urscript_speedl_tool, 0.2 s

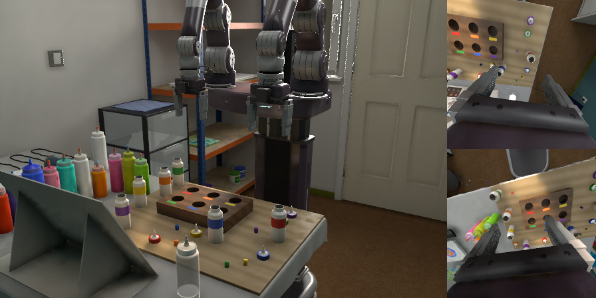R -113 289 1328, 0 100 0, 82 0 -57, 94. L 122 271 1055, 0 100 0, 82 0 -57, 94. Base. Camera 597, 0 30 95, 100 1 0

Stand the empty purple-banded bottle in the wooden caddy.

speedl(in_tool([-0.048, -0.005, -0.032, 0.00, 0.00, 0.00]), a=5) # right
rq_move(0) # right
speedl(in_tool([0.026, 0.005, -0.001, 0.00, 0.01, -0.13]), a=5) # left
rq_move(8) # left
set_base([0.000, 0.000, 0.00])
